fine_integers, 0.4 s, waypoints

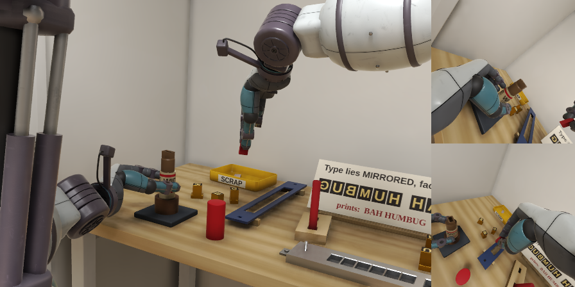R 572 22 182, 2 13 -99, 93 36 7, 0, tips 22 47 152, 26 69 154, 9 56 79. L 510 182 76, 83 -53 -17, -53 -85 1, 46, tips 22 -24 153, 30 -91 155, 6 -91 155. Base. Camera -330 -309 366, 90 40 -20, 41 -91 5
57199,2207,18154,-17315,-25422,-1884,0,2179,4710,15199,2551,6948,15427,858,5590,7864,51004,18203,7628,20774,-5931,17458,4634,2163,-2434,15293,2978,-9089,15474,579,-9128,15456,0,0,0

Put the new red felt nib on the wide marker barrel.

53626,11590,18332,-22612,-20111,-2218,0,2354,6047,14722,2736,5564,14896,860,5593,7856,51026,18233,7676,20736,-5923,17474,4621,2226,-2412,15283,2979,-9081,15477,584,-9113,15433,-9,2,0
